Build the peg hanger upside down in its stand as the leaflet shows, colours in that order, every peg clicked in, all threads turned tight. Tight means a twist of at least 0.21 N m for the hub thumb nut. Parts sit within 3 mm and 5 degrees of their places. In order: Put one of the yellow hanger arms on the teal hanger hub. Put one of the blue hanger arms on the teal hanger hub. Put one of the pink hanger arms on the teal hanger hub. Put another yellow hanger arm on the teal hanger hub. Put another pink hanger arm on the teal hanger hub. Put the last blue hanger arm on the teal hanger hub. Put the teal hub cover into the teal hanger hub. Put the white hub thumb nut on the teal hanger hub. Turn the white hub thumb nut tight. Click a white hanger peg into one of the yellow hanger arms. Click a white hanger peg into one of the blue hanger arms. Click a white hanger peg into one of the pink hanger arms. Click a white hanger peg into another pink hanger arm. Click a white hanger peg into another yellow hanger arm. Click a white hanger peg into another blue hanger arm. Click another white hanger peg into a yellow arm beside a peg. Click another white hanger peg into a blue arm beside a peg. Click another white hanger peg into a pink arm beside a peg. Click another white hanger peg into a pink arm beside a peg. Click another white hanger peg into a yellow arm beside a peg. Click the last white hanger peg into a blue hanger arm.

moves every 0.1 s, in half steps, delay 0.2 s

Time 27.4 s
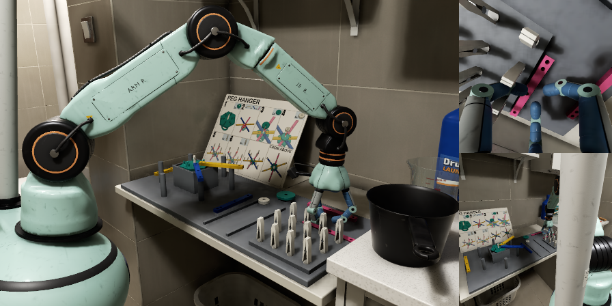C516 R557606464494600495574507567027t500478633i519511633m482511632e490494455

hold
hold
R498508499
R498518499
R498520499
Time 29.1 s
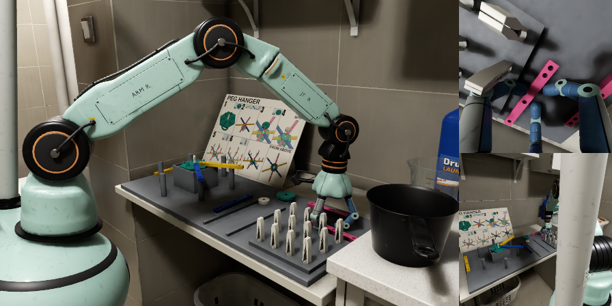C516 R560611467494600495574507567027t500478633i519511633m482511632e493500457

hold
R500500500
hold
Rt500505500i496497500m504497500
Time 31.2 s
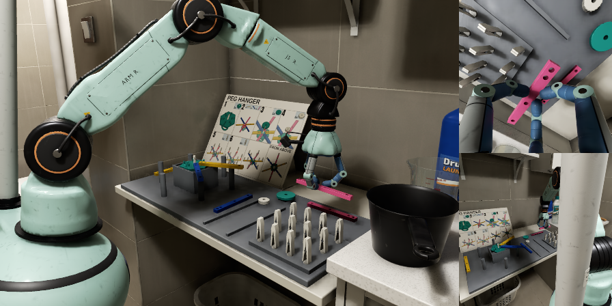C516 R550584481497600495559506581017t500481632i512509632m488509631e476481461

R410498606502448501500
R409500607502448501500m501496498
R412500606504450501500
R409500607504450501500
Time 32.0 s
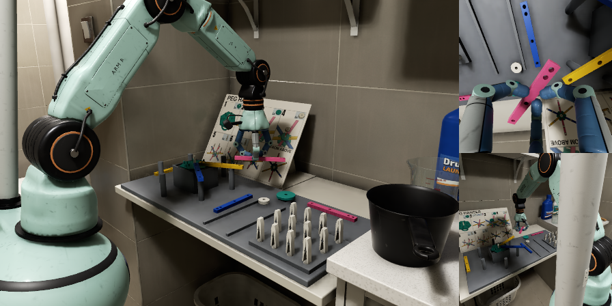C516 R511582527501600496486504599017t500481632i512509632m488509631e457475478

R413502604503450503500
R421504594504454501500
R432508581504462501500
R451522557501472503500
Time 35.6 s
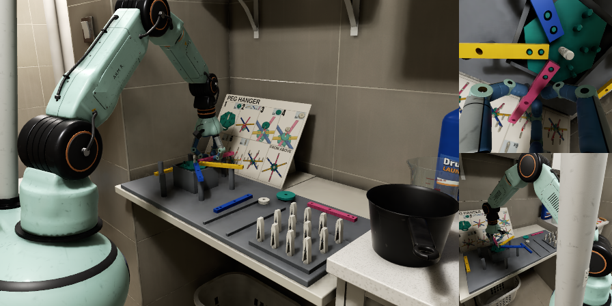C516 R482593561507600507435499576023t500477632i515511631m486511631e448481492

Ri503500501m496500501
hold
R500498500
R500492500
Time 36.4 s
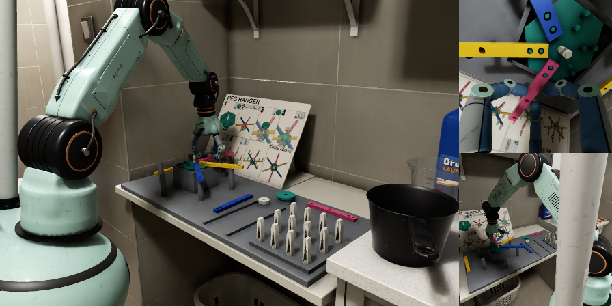C516 R482590561507600507435499576027t500478632i518511632m482511632e448480491

R475476516500498504500
R455486530502498507500
R435494544505496510500
R419500553506496513500
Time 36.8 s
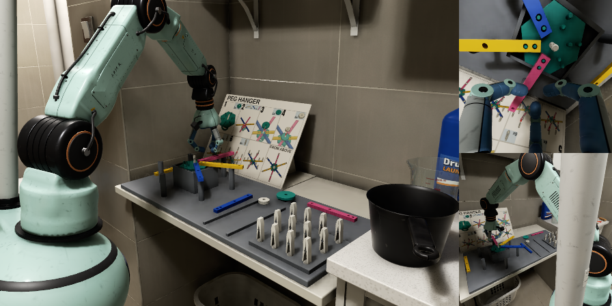C516 R478586564504600508435497576027t500478632i518511632m482511632e445479491

R409502562506494513500
R403510567505494515500
R409526562505496515500
R421554552506496513500
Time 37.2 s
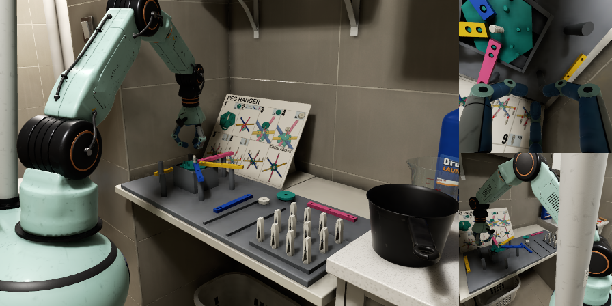C516 R460586577496599511433489573027t500478632i518511632m482511632e440483498

R438570541505496510500
R461568526504498508500
R477558515
R492538505
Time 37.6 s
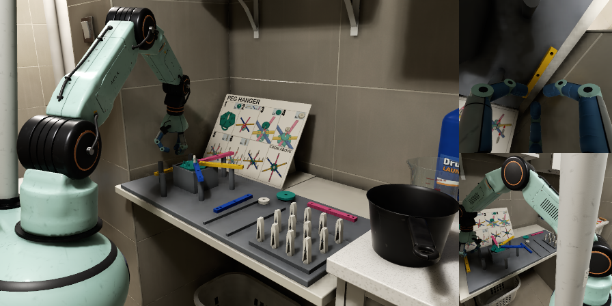C516 R444597587487598513432481571027t500478632i518511632m482511632e437492506

R497520501502500501500
R501508498
hold
hold
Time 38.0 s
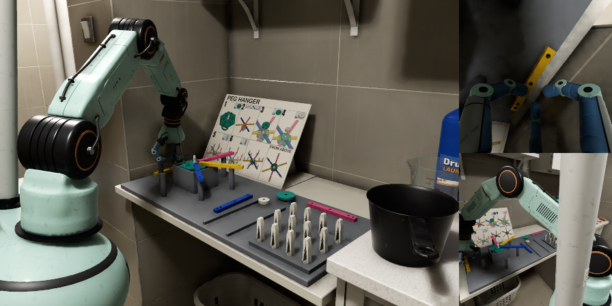C516 R442604589486598514432480570027t500478632i518511632m482511632e437495508

hold
hold
R502514501
R502528501
R499530502
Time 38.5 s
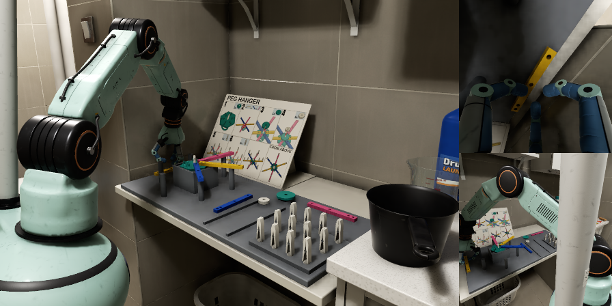C516 R442606588486598515432479570027t500478632i518511632m482511632e438496509

R500524500
R500516500
R500508500
R500502500
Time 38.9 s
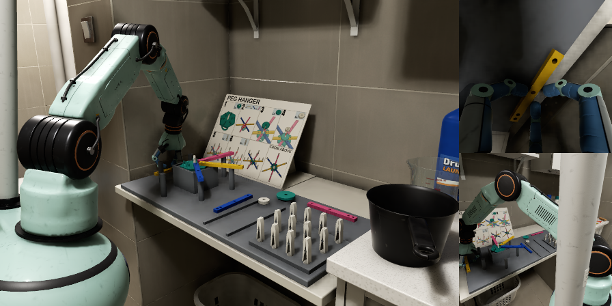C516 R442611589486598515432479570027t500478632i518511632m482511632e438499511

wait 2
Rt500505500i496498500m504498500
hold
Ri496497500m504497500
Rt500499500i496497500m504497500
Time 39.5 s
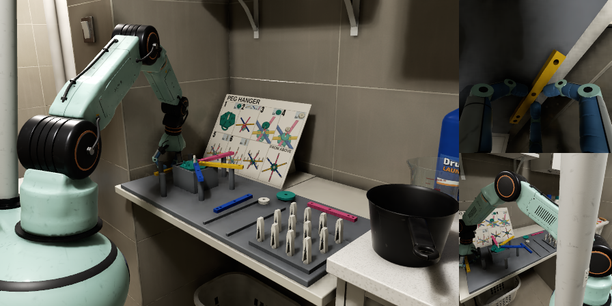C516 R442611589486598515432479570024t500480632i517510632m483510632e438499511

Rm504497500
Rt500501499i499498499m502498499
Rt500504498i497497497m503497497
Rt500505498
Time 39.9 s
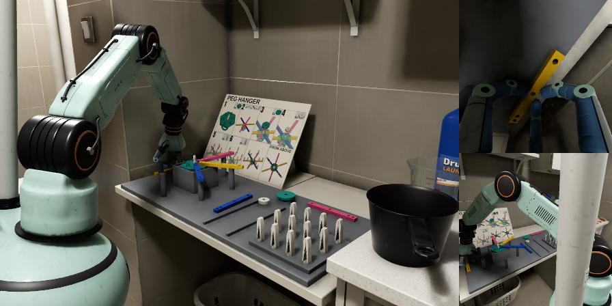C516 R442611589486598515432479570019t500480633i513509633m487509633e438499511

R500498500t500505498i496497497m504497497
R500492500t500505498m503497498
R501480496500504500500
R502468490500510500500
R504444478500522500500
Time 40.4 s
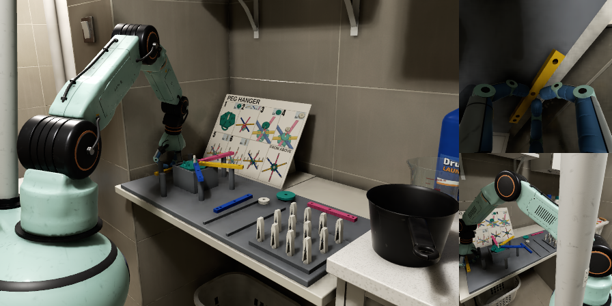C516 R442610588486598515432480571016t500481633i511509631m489509631e438497510

R505414463498538499500
R507402445496554499500
R510416431496568499500
R511444423494578498500
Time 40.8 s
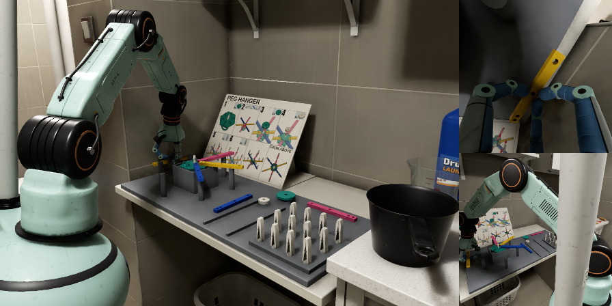C516 R443595582490598517449480584016t500481633i511509631m489509631e436483499

R512474421494582500500
R510494427496574501500
R509500440496560501500
R508502456496544500500
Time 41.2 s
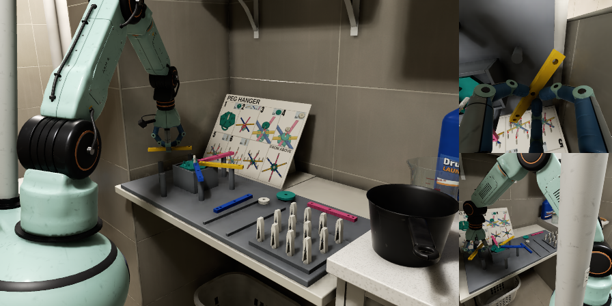C516 R446585566500598518503482598016t500481633i511509631m489509631e434471486

R504510472496530499500
R501514485498516499500
R499516496
R501512498
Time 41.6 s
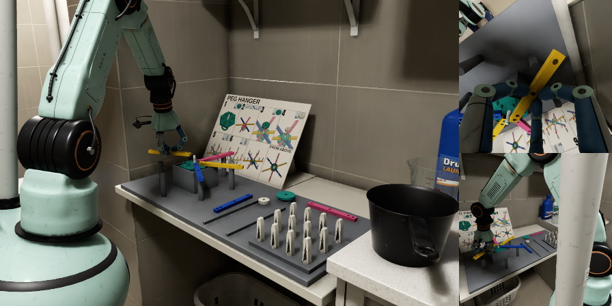C516 R447587557505599515532484593016t500481633i511509631m489509631e433469483

hold
hold
hold
hold
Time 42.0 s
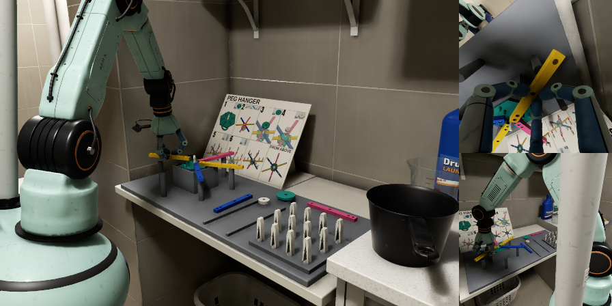C516 R448589557505599515533484593016t500481633i511509631m489509631e433469483

hold
R501502503
R501504503500502500500
R500508500
R500510500
R500510500
R500510500
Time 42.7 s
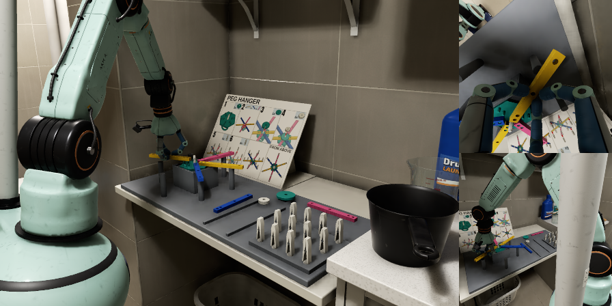C516 R448590557505599515534484593016t500481633i511509631m489509631e434470485

R500510500
R500510500
R500508500
R500504500
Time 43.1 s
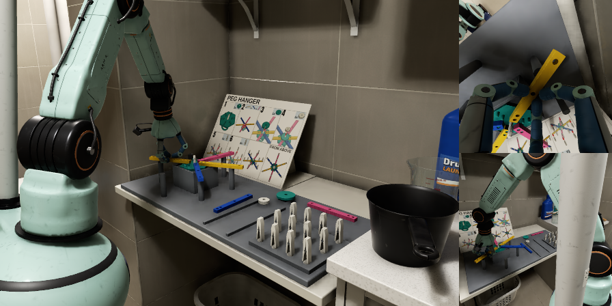C516 R448592557505599515534484593016t500481633i511509631m489509631e434471486

R500500500
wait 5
Ri500497499
Rt500503498i502498500m498498500
Rt500499499i506501501m494501501
Rt500497500i508502502m492502502
